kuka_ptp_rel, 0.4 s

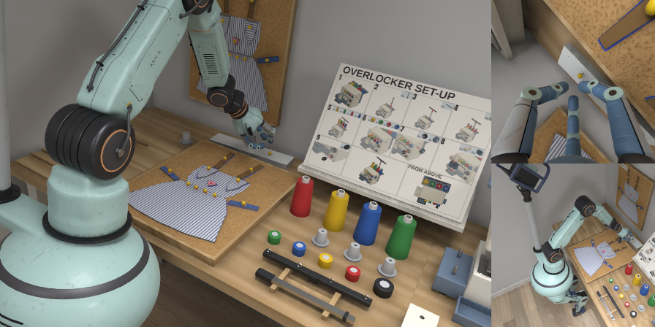R joints -3 35 108 -109 23 9, 602 -56 62, 58 -34 -74, 1 91 -41, 18, tips 0 -17 146, 15 9 146, -14 9 147. Torso joints 262. Base. Camera -525 -574 668, 78 40 -49, 50 -86 9

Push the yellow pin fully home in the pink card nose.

PTP_REL {A1 1.45, A2 0.25, A3 -4.32, A4 25.45, A5 -4.77, A6 -11.95}
